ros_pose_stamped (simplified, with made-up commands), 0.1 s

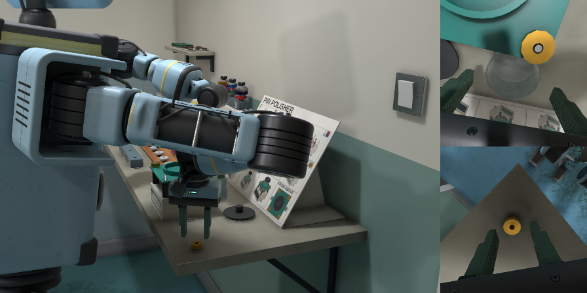R 283 -178 42, 0 0 -100, -71 71 0, 42. L 503 58 91, 1 0 -100, 25 97 0, 103. Base. Camera -271 -1024 529, 57 78 -27, 81 -59 1
right_pose: {position: {x: 0.2832, y: -0.1783, z: 0.0418}, orientation: {x: 0.384, y: -0.923, z: 0.000, w: 0.001}}
right_gripper: {position: 0.0422}
left_pose: {position: {x: 0.5031, y: 0.0578, z: 0.0914}, orientation: {x: 0.127, y: 0.992, z: -0.001, w: 0.007}}
left_gripper: {position: 0.1028}
base: {forward: 0.0000, left: 0.0000, turn_left: 0.000}

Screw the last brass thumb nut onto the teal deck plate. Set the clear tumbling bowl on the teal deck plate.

right_pose: {position: {x: 0.2841, y: -0.1787, z: 0.0338}, orientation: {x: 0.384, y: -0.923, z: 0.000, w: 0.001}}
left_pose: {position: {x: 0.5022, y: 0.0583, z: 0.0844}, orientation: {x: 0.128, y: 0.992, z: -0.001, w: 0.006}}
